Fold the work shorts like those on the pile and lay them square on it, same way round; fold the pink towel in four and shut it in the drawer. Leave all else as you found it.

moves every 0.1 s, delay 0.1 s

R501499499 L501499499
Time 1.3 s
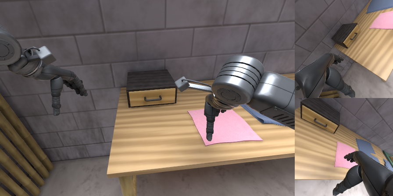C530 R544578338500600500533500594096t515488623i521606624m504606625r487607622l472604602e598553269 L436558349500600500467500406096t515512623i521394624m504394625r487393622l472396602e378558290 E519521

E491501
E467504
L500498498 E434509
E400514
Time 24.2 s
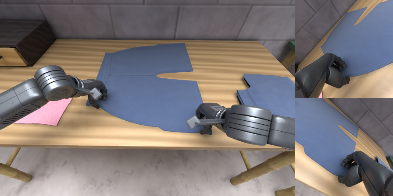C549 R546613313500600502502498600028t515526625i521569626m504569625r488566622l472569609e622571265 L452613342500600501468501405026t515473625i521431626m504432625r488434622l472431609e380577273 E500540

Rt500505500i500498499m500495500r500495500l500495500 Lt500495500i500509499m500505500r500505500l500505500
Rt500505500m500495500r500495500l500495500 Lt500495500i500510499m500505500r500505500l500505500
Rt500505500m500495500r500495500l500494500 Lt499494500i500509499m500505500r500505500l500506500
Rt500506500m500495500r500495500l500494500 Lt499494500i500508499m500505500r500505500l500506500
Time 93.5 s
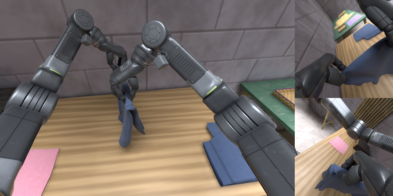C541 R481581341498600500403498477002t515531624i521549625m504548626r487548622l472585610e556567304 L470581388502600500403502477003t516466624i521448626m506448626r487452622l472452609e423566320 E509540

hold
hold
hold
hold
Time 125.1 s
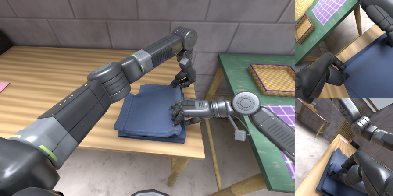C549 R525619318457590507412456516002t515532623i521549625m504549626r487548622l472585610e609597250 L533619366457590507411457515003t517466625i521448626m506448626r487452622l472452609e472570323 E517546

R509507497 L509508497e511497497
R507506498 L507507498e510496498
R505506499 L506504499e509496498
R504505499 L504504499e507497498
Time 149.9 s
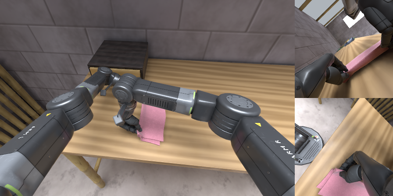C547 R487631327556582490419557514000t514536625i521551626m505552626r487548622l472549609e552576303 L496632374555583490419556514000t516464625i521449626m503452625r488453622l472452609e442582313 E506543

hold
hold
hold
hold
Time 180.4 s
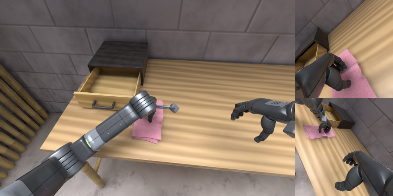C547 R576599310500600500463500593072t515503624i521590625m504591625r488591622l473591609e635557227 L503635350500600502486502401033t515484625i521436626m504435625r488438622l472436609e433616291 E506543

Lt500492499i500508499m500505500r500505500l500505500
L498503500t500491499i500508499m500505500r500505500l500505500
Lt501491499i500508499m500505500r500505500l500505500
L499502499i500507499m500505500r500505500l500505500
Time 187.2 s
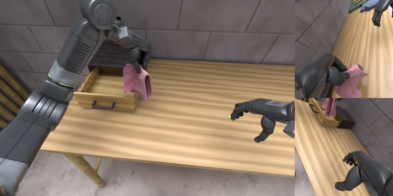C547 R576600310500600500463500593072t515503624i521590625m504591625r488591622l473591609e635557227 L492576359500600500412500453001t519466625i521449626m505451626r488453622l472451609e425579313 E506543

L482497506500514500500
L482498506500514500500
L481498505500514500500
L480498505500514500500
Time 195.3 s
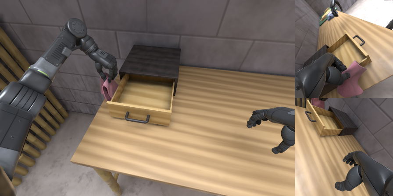C547 R584599301500600500472500596072t515503624i521590625m504591625r488591622l473591609e634557213 L457604376493600502403493521000t521465625i521448626m505452625r488453622l472451609e412574315 E511543

L521507495501500504500
L522507494501500504500
L522508494501500504500
L522509495501500504500
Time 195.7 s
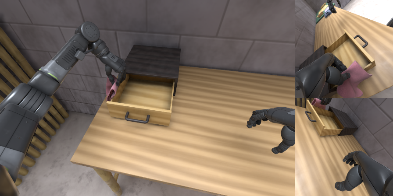C547 R584599301500600500472500596072t515503624i521590625m504591625r488591622l473591609e634557213 L466607374487599503403487521000t521465625i521449626m505452625r488453622l472451609e415576316 E511543

L522511495501500504500
L521512495501500504500
L520512495501500504500
L517511495501500504500
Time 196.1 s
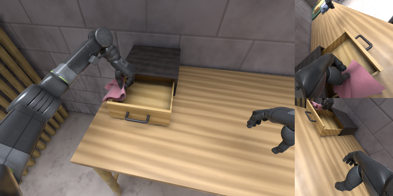C547 R584599301500600500472500596072t515503624i521590625m504591625r488591622l473591609e634557213 L474612372482598504404481521000t521465625i521449626m505452625r488453622l472451609e420578317 E511543

L511507496
hold
hold
hold
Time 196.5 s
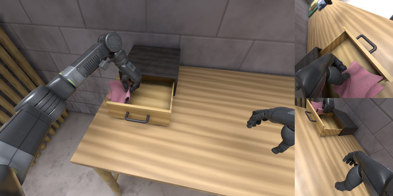C547 R584599301500600500472500596072t515503624i521590625m504591625r488591622l473591609e634557213 L478614371479598505405478521000t521465625i521449626m505452625r488453622l472451609e422579317 E511543

hold
hold
L505504498500500502500
L511510497500500503500
L515513496501500504500
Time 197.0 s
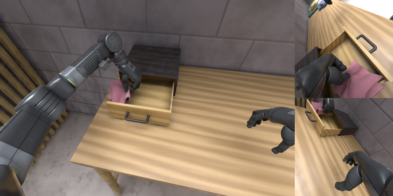C547 R584599301500600500472500596072t515503624i521590625m504591625r488591622l473591609e634557213 L480616371477597505405477521000t521465625i521449626m505452625r488453622l472451609e424580318 E511543

L514513497501500504500
L514512496501500505500
L513512496501500505500
L513510496501500504500
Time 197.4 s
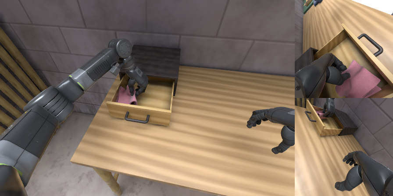C547 R584599301500600500472500596072t515503624i521590625m504591625r488591622l473591609e634557213 L485621370471596506406471520000t521466625i521449626m505452625r488453622l472451609e429581318 E511543

L513510496501500504500
L513507497501500503500
L513505497501500503500
L513503497501500503500
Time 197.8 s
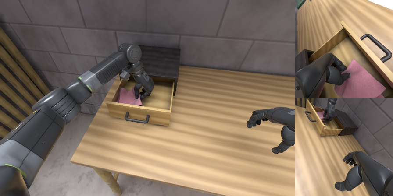C547 R584599301500600500472500596072t515503624i521590625m504591625r488591622l473591609e634557213 L491625369467594507408466520000t521466625i521449626m505452625r488453622l472451609e433582319 E511543

L513502496501500503500
L512501496501500503500
L513501496
L512500497501500501500
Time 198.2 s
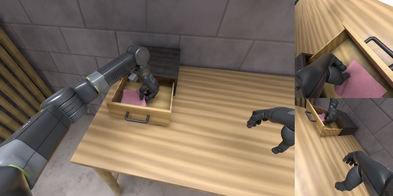C547 R584599301500600500472500596072t515503624i521590625m504591625r488591622l473591609e634557213 L496626367463592508410462519000t521466625i521449626m505452625r488453622l472451609e438582319 E511543

L512499497
L510499497
L509499497
L506499498
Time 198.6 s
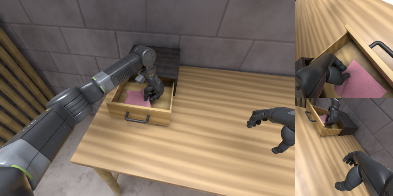C547 R584599301500600500472500596072t515503624i521590625m504591625r488591622l473591609e634557213 L501627366462592509410461519000t521466625i521449626m505452625r488453622l472451609e442582319 E511543

hold
hold
hold
L499498499t500461480i497523489m500508495r500498500l499498500
Lt497482492i499504497m499493499r500492500l498489502
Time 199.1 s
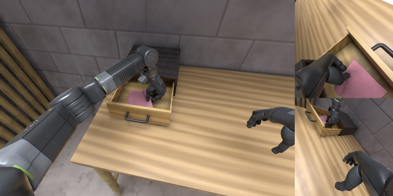C547 R584599301500600500472500596072t515503624i521590625m504591625r488591622l473591609e634557213 L502626366462592509410461519000t521466625i521449626m504453625r488452622l472451609e442582320 E511543

L500498499t494508499i500481501m500477502r499475501l498477501
Lt494519500i500475499m500475501r499473501l500476500
L500498499t494524501i500476498m501479500r501482500
L500498499499500499500t498516500i500487498m500488499r501490499l501491499
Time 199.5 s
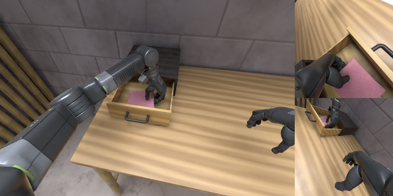C547 R584599301500600500472500596072t515503624i521590625m504591625r488591622l473591609e634557213 L502626366462592509410461519039t515480625i521425626m504428625r487426623l471426610e442582320 E511543

L500497499499500498500t500505500i500496500l501494499
L500497499499500497500t500499500i500501500m500498500
L500497499500500497500
L501497499500500496500i500501500
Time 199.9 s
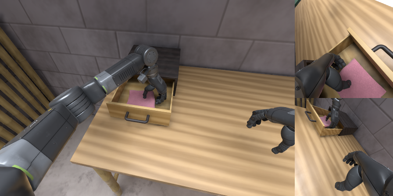C547 R584599301500600500472500596072t515503624i521590625m504591625r488591622l473591609e634557213 L503625366465593507409464520048t515485624i521422625m504422625r488422622l472420609e442582319 E511543

L501496499499500495500
L500495499499500494500e495499501
L500494499499500494500
L501492499499500494500
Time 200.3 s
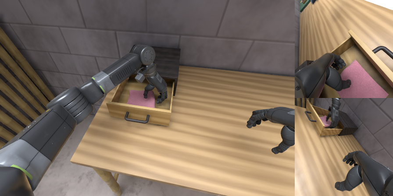C547 R584599301500600500472500596072t515503624i521590625m504591625r488591622l473591609e634557213 L504624366472596506406471520047t515484624i521422625m504422625r488422622l472420609e440582319 E511543

L502489499498500493500
L502486499498500492500
L502482499499500492500
L502478499499500492500
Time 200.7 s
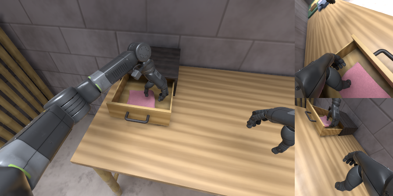C547 R584600301500600500472500596072t515503624i521590625m504591625r488591622l473591609e634557213 L506619365482598504404482521047t515484624i521422625m504422625r488422622l472420609e438582319 E511543

L500473499498500492500
L498470499498500492500
L497468499498500492500
L497471499499500493500
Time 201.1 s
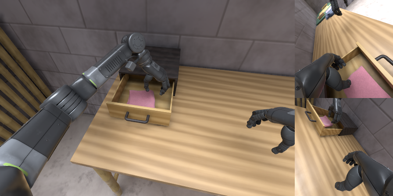C547 R584599301500600500472500596072t515503624i521590625m504591625r488591622l473591609e634557213 L506608365493600501402493521047t515484624i521422625m504422625r488422622l472420609e436580320 E511543

L497480500
L498492500500500498500
hold
hold
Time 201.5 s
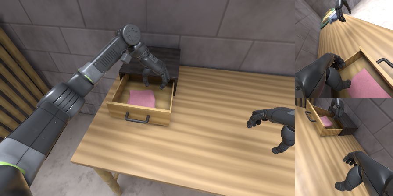C547 R584600302500600500472500596072t515503624i521590625m504591625r488591622l473591609e634557213 L506603366497600501402497521047t515484624i521422625m504422625r488422622l472420609e435579320 E511543

L499499499
L497498497500498500500t500495500i500505500m500505500r500505500l500505500
L494495495499495499500
L491494492499493497500t500495500i500505500m500505500r500506500l500505500
L490493491500491496500t500496500i500504500m500505500r500506500l500505500
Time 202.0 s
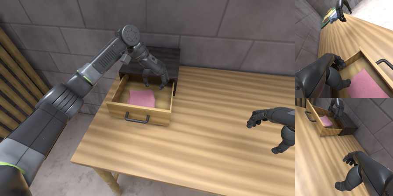C547 R584600301500600500472500596072t515503624i521590625m504591625r488591622l473591609e634557213 L505602364498600500401498517039t515480625i521426625m504426625r488426622l472424609e432580319 E511543

L489493490500490496500t500496500i500504500m500505500r500506500l500505500
L488493489500489497500t500496500i500504500m500505500r500506500l500505500
L488493489500489496500t500495500i500504500m500505500r500506500l500505500
L487493488500488495500t500495500i500504500m500505500r500506500l500505500e474507489
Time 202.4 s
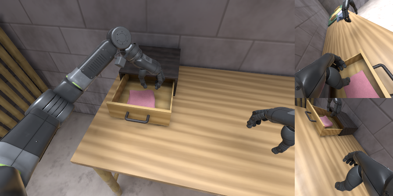C547 R584599302500600500472500596072t515503624i521590625m504591625r488591622l473591609e634557213 L501600361503600501400503503029t515476625i521431625m504432625r488433622l472430609e423584316 E511543

L486494487500487494500t500495500i500504500m500505500r500506500l500505500
L485494486500486494500t500495500i500504500m500505500r500506500l500505500
L485496486500486494500t500495500i500504500m500505500r500506500l500505500
L484497487501486494500t500495500i500504500m500505500r500506499l500505500
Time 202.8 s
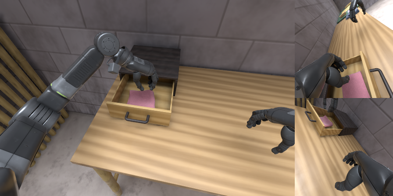C547 R584600302500600500472500596072t515503624i521590625m504591625r488591622l473591609e634557213 L496598356510599502402511484018t515470625i521436625m504439625r488441622l472436609e412588310 E511543

L483499486502485493500t500495500i500504500m500505500r500506499l500505500
L483500485502485493500t500495500i500505500m500505500r500505500l500505500
L483501484503484493500t500495500i500505500m500505500l500505500
L482502484503484492500t500495500i500505500m500505500r500502500l500505500
